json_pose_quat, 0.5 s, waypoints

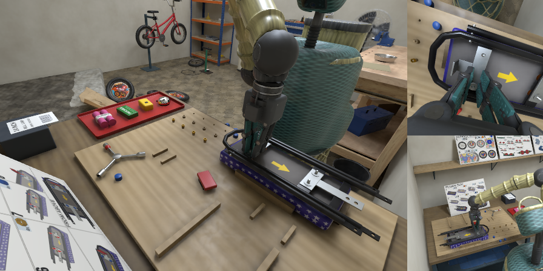R 580 181 89, -1 0 -100, -8 100 0, 17. Camera 978 428 415, -55 -62 -56, -77 64 5
{"arm": {"position": [0.580, 0.181, 0.089], "rotation": [0.003, 0.038, -0.999, 0.001], "gripper": 0.017}}

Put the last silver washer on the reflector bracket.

{"arm": {"position": [0.581, 0.180, 0.090], "rotation": [0.002, 0.038, -0.999, 0.001], "gripper": 0.032}}
